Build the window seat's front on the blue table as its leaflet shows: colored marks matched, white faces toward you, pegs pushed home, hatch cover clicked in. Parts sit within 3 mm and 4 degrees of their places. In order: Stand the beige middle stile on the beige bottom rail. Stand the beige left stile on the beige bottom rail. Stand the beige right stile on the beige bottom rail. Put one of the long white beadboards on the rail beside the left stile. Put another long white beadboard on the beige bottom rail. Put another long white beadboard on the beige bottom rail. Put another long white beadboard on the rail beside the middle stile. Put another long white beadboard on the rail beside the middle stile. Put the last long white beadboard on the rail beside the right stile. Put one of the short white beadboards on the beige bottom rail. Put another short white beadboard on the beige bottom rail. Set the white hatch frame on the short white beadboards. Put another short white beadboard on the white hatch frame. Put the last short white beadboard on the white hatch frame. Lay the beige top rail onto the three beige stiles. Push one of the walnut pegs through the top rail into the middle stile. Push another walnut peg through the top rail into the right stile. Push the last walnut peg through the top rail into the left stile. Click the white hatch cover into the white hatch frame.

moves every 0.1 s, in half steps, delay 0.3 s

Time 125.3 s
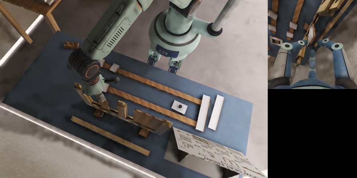C568 R463675317500600500461500408032t500476647i521512646m480512647e519580375

hold
hold
hold
Rt500505500i497498501m504498500
hold
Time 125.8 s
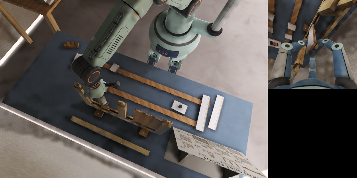C568 R463683317500600500461500408032t500476647i521512646m480512647e518583373

Rt500505500i496498500m504497500
Rt500505500i495497500m505497500
Rt500505500i495497500
Rt500505500m505497500
Rt500505500i495497500m505497500
Rt500500499i495497500m501500500
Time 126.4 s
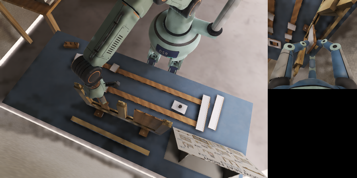C568 R463683317500600500461500408022t500482647i517510647m484509647e518582373

Rt500500499i495496499
Ri494496499m499500499
Rt500503499i497497498m504497498
Rt500509496i492495495m510493495
Rt500514493i487491491m516490491
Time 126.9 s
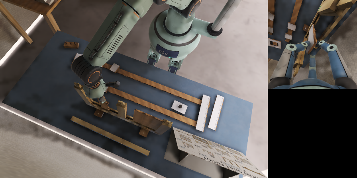C568 R463683317500600500461500408013t500484647i511507648m488508647e518582373

Rt500515492i487490490
Ri490490492m510491493
Rm509491494
Rt500513494i491490493m508491494
Ri491489493m508490494
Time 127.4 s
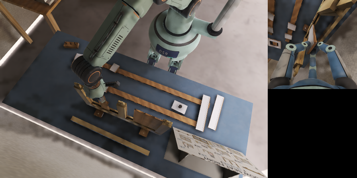C568 R463683317500600500461500408005t500486646i506506645m494506645e518582373

hold
R500496500
R500472500t500514493i492489493
R502442502
R507416513m507490494
R512404525i493489494
R518406540
R525410553
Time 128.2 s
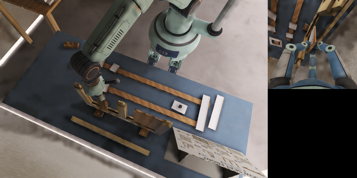C568 R463675318500600500461500408005t500485647i506505645m494505645e519580375

R533410554502500498500
R542406546t500515492i494488494m506490494
R556402526504500496500
R568402503
R576404482506500497500i495488494m505490495
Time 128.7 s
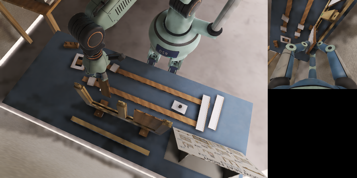C568 R470649330500600500461500408005t500485647i506505645m494505645e529566387

R584404468507500495500
R586406460507500495500
R585408456
R572424443502498498500t500516492i495489495m504489495
R552448425
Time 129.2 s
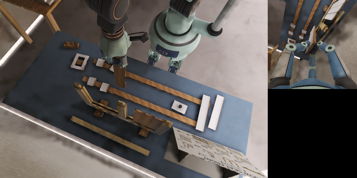C568 R490622328502600504461505408005t500485647i506504645m494504644e541558394

R513494413
R481532412
R475552433
R484554460500500500500
R495544485t500517491i496489495m503489495
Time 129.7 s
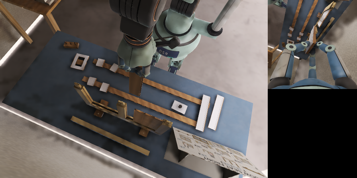C568 R502609310503600506462507408005t500485647i506504645m493504645e542563383

R500534496
R500518500
hold
R500500500
hold
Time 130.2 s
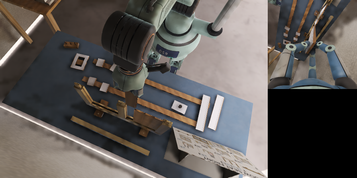C568 R499621302503600507461507408005t500485647i506504645m493504644e538570374

hold
R498504496
R497508494
R498508496
hold
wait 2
